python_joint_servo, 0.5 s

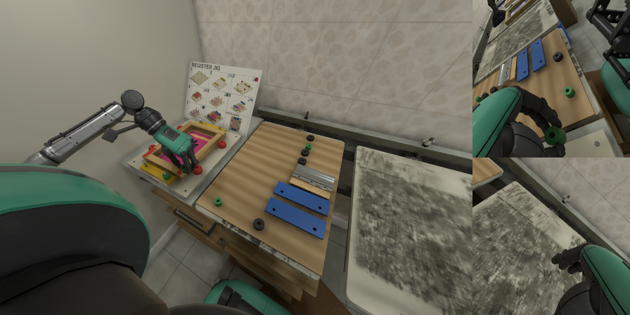R joints 12 42 16 126 43 -94 14, 446 -329 956, 1 -2 -100, 100 -1 1, 96, tips 15 -12 123, 21 106 124, 4 106 125, -13 107 122, -28 104 102. L joints -32 68 45 115 110 -89 -70, 319 396 914, -1 -1 -100, -15 99 -1, 16, tips 15 -31 124, 24 -62 125, 6 -62 125, -10 -41 58, -21 -41 52. Torso joints 230. Base. Head 30 38. Camera 119 71 1286, 60 38 -71, 49 -87 -5
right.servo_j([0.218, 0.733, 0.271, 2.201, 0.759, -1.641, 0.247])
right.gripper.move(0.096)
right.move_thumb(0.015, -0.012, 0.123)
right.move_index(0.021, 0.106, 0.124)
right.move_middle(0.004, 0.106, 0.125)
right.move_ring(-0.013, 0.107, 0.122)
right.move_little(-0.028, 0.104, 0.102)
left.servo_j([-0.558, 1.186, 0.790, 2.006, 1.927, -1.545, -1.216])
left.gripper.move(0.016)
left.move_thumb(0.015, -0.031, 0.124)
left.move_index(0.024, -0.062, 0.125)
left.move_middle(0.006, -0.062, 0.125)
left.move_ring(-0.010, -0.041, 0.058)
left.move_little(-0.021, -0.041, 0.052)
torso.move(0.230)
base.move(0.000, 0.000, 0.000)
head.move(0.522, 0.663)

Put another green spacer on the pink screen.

right.servo_j([0.219, 0.734, 0.270, 2.201, 0.759, -1.642, 0.248])
left.servo_j([-0.519, 1.357, 0.744, 1.481, 1.991, -1.879, -1.875])
left.gripper.move(0.001)
left.move_thumb(0.017, -0.047, 0.119)
left.move_index(0.023, -0.054, 0.123)
left.move_middle(0.006, -0.054, 0.122)
left.move_ring(-0.010, -0.042, 0.057)
